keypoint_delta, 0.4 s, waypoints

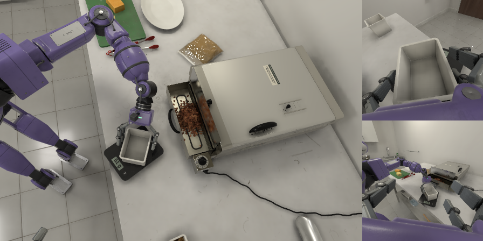R -325 666 28, 47 17 87, 84 22 -49, 128. L -88 997 309, -14 59 -80, -98 0 18, 128. Camera 1068, 9 91 40, 99 -10 0

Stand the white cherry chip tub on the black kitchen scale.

R500500500 L500496502500499500500501501
